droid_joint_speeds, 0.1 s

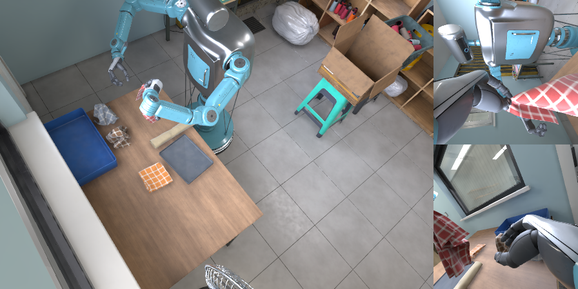R joints 81 63 -97 103 15 15 131, 524 -139 190, -9 94 -33, 99 11 7, 27, tips 15 26 124, 21 68 125, 4 69 125. L joints 84 24 -41 69 128 -104 -114, 502 76 352, 10 -75 -66, 93 30 -20, 0, tips 15 -51 122, 23 -60 125, 4 -44 121. Torso joints 257. Base. Camera 933 908 1505, -39 -31 -87, -78 61 13

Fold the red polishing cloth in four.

[0.75, -0.42, -0.55, -0.35, -0.23, 0.41, 0.66, 0.78, -0.012, -0.089, 0.022, 0.000, 0.059, 0.023, 0.000, 0.016, 0.010, 0.00, 0.00, 0.00, 0.01, 0.00, 0.00, 0.00, 1.00, 0.000, 0.000, 0.000, 0.000, 0.000, 0.000, 0.000, 0.000, 0.000, 0.000, 0.000, 0.000, 0.00]
